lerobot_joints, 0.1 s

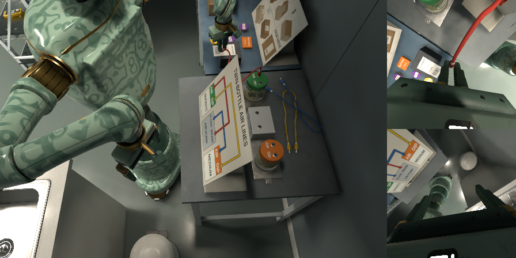R joints 130 61 -110 115 -107 117 -168, 372 -293 1321, 0 0 -100, 0 -100 0, 110. L joints 90 81 -108 127 103 -88 35, 318 359 1094, 2 -1 -100, -62 -79 -1, 13. Torso joints 511. Base. Camera 630 -444 1959, -25 39 -89, 89 45 -5
{"right_j1.pos": 129.5, "right_j2.pos": 61.0, "right_j3.pos": -110.0, "right_j4.pos": 114.9, "right_j5.pos": -107.3, "right_j6.pos": 117.0, "right_j7.pos": -167.5, "right_grip.pos": 100, "left_j1.pos": 90.2, "left_j2.pos": 81.1, "left_j3.pos": -107.6, "left_j4.pos": 127.0, "left_j5.pos": 103.3, "left_j6.pos": -87.8, "left_j7.pos": 35.0, "left_grip.pos": 12, "t1.pos": 511.5, "forward.pos": 0.0, "left.pos": 0.0, "turn_left.pos": 0.0}

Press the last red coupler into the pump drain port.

{"right_j1.pos": 129.5, "right_j2.pos": 61.0, "right_j3.pos": -110.0, "right_j4.pos": 115.0, "right_j5.pos": -107.3, "right_j6.pos": 116.9, "right_j7.pos": -167.5, "right_grip.pos": 100, "left_j1.pos": 92.1, "left_j2.pos": 77.4, "left_j3.pos": -106.5, "left_j4.pos": 121.7, "left_j5.pos": 105.2, "left_j6.pos": -84.9, "left_j7.pos": 30.7, "left_grip.pos": 0, "t1.pos": 511.7, "forward.pos": 0.0, "left.pos": -0.1, "turn_left.pos": 0.0}
